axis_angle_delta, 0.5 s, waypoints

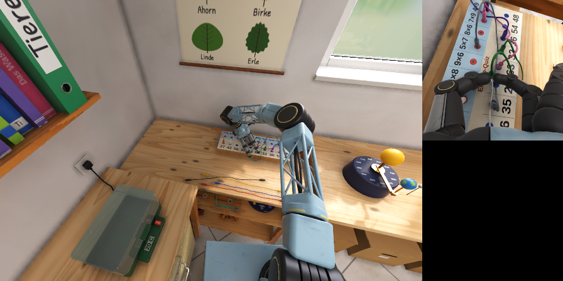R 848 -39 79, -12 -66 -74, -99 5 12, 4, tips 0 -16 159, 30 124 157, 0 11 161, -30 126 155. Base. Camera 21 208 933, 70 4 -72, 5 -100 0

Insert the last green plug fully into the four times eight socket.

position: 3.2 0.6 0.7; rotation: -0.50 -0.09 0.86 0.1; gripper: 0.0; thumb: 0.0 1.6 -1.0; index: 0.0 0.1 -0.1; middle: 0.0 -2.5 -1.7
base: 0.0 0.0 0.0
